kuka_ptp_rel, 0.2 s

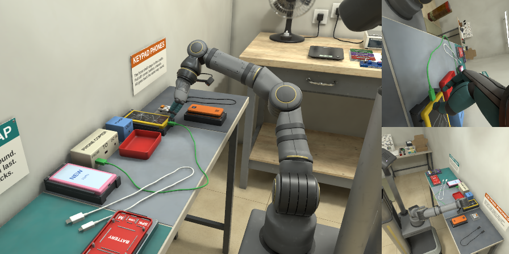R joints -100 -50 -93 65 -7 95 -116, 463 -154 908, 44 11 -89, -24 97 0, 18, tips 13 18 105, 13 61 106, 6 36 60. Torso joints 303. Base. Camera 68 742 1377, 31 -83 -46, -94 -35 0

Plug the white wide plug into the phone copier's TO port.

PTP_REL {A1 -0.08, A2 0.05, A3 0.05, A4 -0.17, A5 0.01, A6 0.13, A7 0.10}
GRIP(17.5)
SET_index({index_x 0.4, index_y -1.3, index_z 0.2})
SET_middle({middle_x 0.0, middle_y 0.7, middle_z 1.5})
